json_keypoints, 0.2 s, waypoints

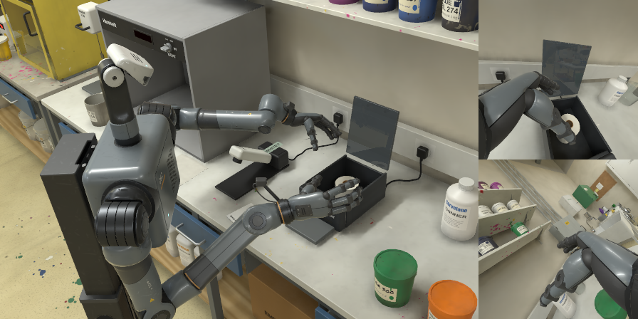R 557 -15 406, 66 75 0, 73 -64 25, 96, tips 17 -13 122, 29 106 124, 6 107 125, -18 107 121. L 570 437 240, 51 -52 -68, -71 -70 0, 95, tips 17 9 123, 29 -103 125, 6 -102 125, -18 -102 121. Camera 441 -1082 1234, -9 82 -57, 99 5 -10
{"right": {"points": [477.9, -105.4, 405.9, 515.2, 21.7, 392.0, 599.4, -52.7, 420.5], "thumb": [16.8, -12.7, 121.9], "index": [29.1, 105.9, 123.5], "middle": [5.6, 107.0, 124.6], "ring": [-18.0, 106.8, 121.1]}, "left": {"points": [508.3, 499.7, 321.9, 528.9, 397.0, 239.9, 610.5, 477.9, 239.6], "thumb": [17.0, 9.0, 123.0], "index": [28.7, -102.6, 124.6], "middle": [5.6, -102.2, 124.7], "ring": [-17.6, -102.5, 121.2]}}

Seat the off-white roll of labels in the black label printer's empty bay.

{"right": {"points": [478.0, -105.4, 405.9, 515.5, 21.8, 391.9, 599.7, -52.8, 420.4]}, "left": {"points": [489.6, 512.6, 323.7, 513.1, 406.9, 245.9, 595.4, 488.7, 246.1], "thumb": [17.0, 8.9, 123.0], "index": [28.6, -102.6, 124.6], "middle": [5.6, -102.4, 124.7], "ring": [-17.4, -101.8, 121.1]}}
